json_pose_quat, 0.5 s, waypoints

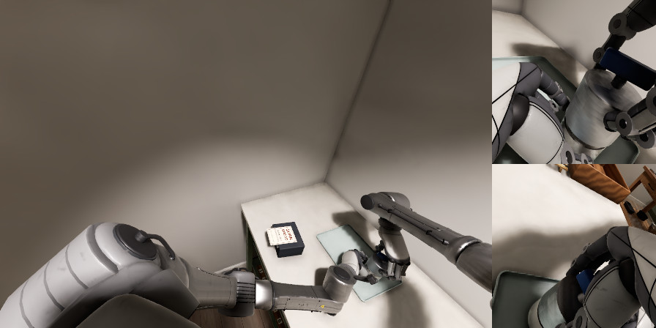R 654 -196 97, 0 0 -100, -87 -49 0, 57, tips 12 10 134, 25 80 135, 6 87 135, -11 80 131. L 650 -177 29, 39 -75 -54, -89 -46 0, 34, tips 13 -15 134, 17 -82 135, 7 -48 68, -11 -46 60. Base. Camera 128 51 751, 65 48 -59, 59 -80 0
{"right": {"position": [0.654, -0.196, 0.097], "rotation": [0.000, 0.864, -0.503, -0.001], "gripper": 0.057, "thumb": [0.012, 0.010, 0.134], "index": [0.025, 0.080, 0.135], "middle": [0.006, 0.087, 0.135], "ring": [-0.011, 0.080, 0.131]}, "left": {"position": [0.650, -0.177, 0.029], "rotation": [0.249, 0.749, -0.457, 0.410], "gripper": 0.034, "thumb": [0.013, -0.015, 0.134], "index": [0.017, -0.082, 0.135], "middle": [0.007, -0.048, 0.068], "ring": [-0.011, -0.046, 0.060]}, "base": [0.000, 0.000, 0.000]}

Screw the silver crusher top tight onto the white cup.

{"right": {"position": [0.648, -0.196, 0.096], "rotation": [0.000, 0.709, -0.705, -0.002], "gripper": 0.038, "thumb": [0.013, 0.031, 0.132], "index": [0.024, 0.072, 0.134], "middle": [0.007, 0.081, 0.134], "ring": [-0.011, 0.077, 0.131]}, "left": {"position": [0.650, -0.177, 0.030], "gripper": 0.019, "thumb": [0.009, -0.052, 0.124], "index": [0.021, -0.048, 0.125], "middle": [0.007, -0.048, 0.069]}}
